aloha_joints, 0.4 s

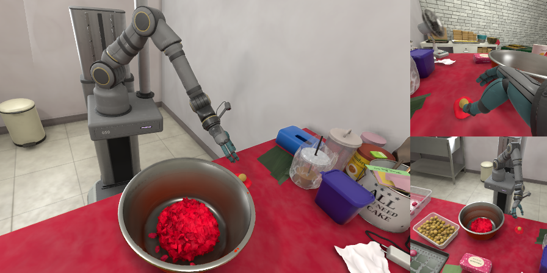R joints -57 34 -12 110 -119 30 -161, 496 347 887, 39 56 -73, 88 -45 13, 56, tips 13 5 104, 18 73 105, 4 74 105. Torso joints 511. Camera 964 -27 1332, -73 40 -55, 41 91 11
[-0.989, 0.599, -0.205, 1.914, -2.073, 0.517, -2.813, 0.70, 0.013, 0.005, 0.104, 0.018, 0.073, 0.105, 0.004, 0.074, 0.105, 0.511]

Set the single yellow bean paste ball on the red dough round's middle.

[-0.991, 0.591, -0.206, 1.921, -2.068, 0.517, -2.817, 0.70, 0.013, 0.005, 0.104, 0.018, 0.073, 0.105, 0.004, 0.074, 0.105, 0.511]
